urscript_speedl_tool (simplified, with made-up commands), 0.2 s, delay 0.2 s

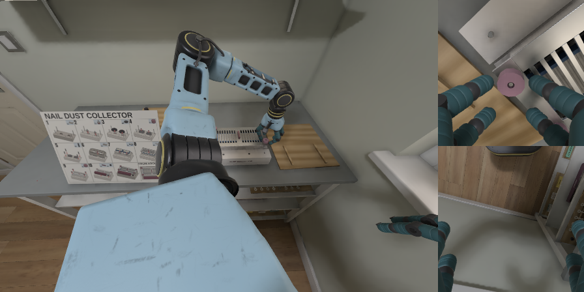R 347 304 8, 0 100 0, -30 0 95, 112, tips 19 -66 131, 19 66 131, -19 66 131, -19 -66 131. L 222 476 469, 5 100 7, -80 0 60, 32, tips 19 24 131, 19 -24 131, -19 -23 131, -19 23 131. Base. Head 72 49. Camera 578, 0 75 66, 100 0 0

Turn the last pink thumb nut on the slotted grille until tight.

right: speedl(in_tool([0.000, 0.000, 0.000, 0.00, 0.00, 0.00]), a=5)
right: rq_move(0)
right: set_thumb([0.000, 0.000, 0.000])
right: set_index([0.000, 0.000, 0.000])
right: set_middle([0.000, 0.000, 0.000])
right: set_ring([0.000, 0.000, 0.000])
left: speedl(in_tool([0.007, 0.037, 0.000, -0.19, 0.00, -2.20]), a=5)
left: rq_move(182)
left: set_thumb([0.000, 0.000, 0.000])
left: set_index([0.000, 0.000, 0.000])
left: set_middle([0.000, 0.000, 0.000])
left: set_ring([0.000, 0.000, 0.000])
set_base([0.000, 0.000, 0.00])
set_head([0.00, 0.00])
